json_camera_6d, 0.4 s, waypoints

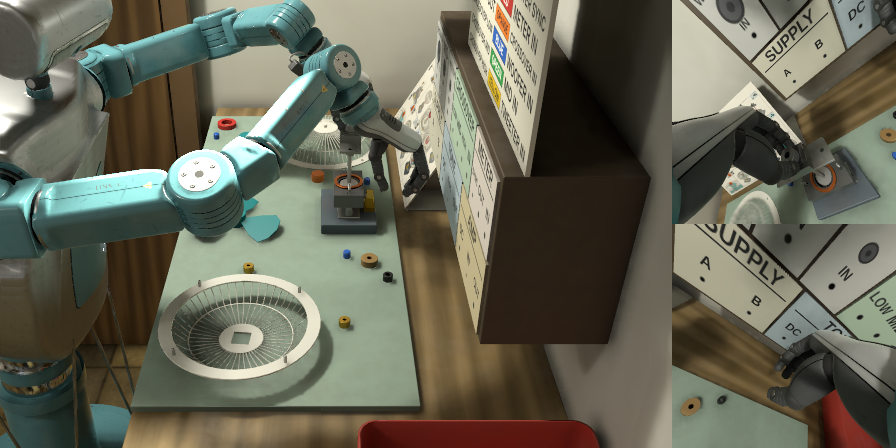R 98 -64 1284, -1 84 54, 98 11 -16, 24, tips 15 28 124, 24 66 125, 6 66 126. L 28 -191 1485, 1 84 54, -99 10 -13, 17, tips 15 -31 124, 24 -62 126, 7 -63 125. Base. Camera 1671, 1 -84 -54
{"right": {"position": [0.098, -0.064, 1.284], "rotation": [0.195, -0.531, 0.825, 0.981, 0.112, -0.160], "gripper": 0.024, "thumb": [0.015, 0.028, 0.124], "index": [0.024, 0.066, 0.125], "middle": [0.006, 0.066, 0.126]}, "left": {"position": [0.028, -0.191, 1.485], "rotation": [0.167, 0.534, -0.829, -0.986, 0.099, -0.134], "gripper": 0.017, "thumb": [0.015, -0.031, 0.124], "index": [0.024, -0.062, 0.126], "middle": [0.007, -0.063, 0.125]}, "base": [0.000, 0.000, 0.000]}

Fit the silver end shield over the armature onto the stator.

{"right": {"position": [0.098, -0.064, 1.284], "rotation": [0.195, -0.531, 0.825, 0.981, 0.111, -0.160], "gripper": 0.024, "thumb": [0.015, 0.027, 0.124], "index": [0.024, 0.067, 0.125], "middle": [0.006, 0.066, 0.126]}, "left": {"position": [0.026, -0.163, 1.506], "rotation": [0.167, 0.534, -0.829, -0.986, 0.100, -0.135], "gripper": 0.002, "thumb": [0.017, -0.046, 0.119], "index": [0.022, -0.054, 0.123], "middle": [0.006, -0.056, 0.122]}, "base": [0.000, 0.000, 0.000]}
